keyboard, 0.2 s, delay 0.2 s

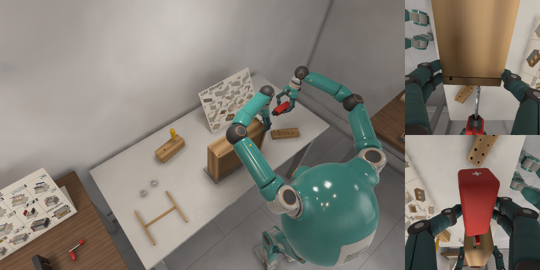R 449 1133 1043, -27 95 -19, 60 1 -80, 34, tips 0 -21 142, 12 30 148, -12 30 148. L 297 1124 915, -1 100 -1, -56 0 83, 88, tips 0 53 146, 12 -52 147, -12 -52 146. Base. Camera 1403, -1 80 60, 100 2 0

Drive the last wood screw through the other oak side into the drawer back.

R> a1 f1 s1 x15 L> x15
